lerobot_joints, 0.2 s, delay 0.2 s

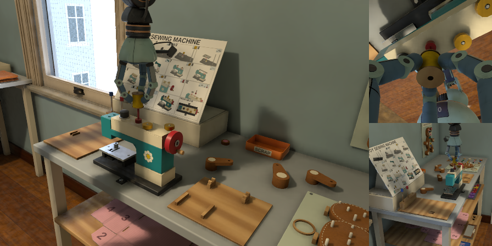R joints 24 17 99 3 57 124, 428 -197 220, -1 0 -100, -87 -49 1, 24, tips 0 -19 146, 16 9 146, -19 10 146. Torso joints 271. Base. Camera -86 -706 435, 76 53 -37, 59 -81 5
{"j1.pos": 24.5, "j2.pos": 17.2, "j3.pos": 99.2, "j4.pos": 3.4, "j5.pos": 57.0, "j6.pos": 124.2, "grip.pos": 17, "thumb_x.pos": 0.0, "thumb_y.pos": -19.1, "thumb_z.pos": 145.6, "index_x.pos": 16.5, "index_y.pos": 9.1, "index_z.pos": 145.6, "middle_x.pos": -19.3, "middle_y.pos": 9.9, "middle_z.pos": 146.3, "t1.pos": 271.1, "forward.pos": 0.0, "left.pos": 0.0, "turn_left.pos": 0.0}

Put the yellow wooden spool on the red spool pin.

{"j1.pos": 24.4, "j2.pos": 18.2, "j3.pos": 100.3, "j4.pos": 3.5, "j5.pos": 54.8, "j6.pos": 124.2, "grip.pos": 6, "thumb_x.pos": 0.0, "thumb_y.pos": -14.1, "thumb_z.pos": 143.6, "index_x.pos": 9.5, "index_y.pos": 9.1, "index_z.pos": 143.6, "middle_x.pos": -8.4, "middle_y.pos": 3.4, "middle_z.pos": 140.8, "t1.pos": 271.1, "forward.pos": 0.0, "left.pos": 0.1, "turn_left.pos": 0.0}
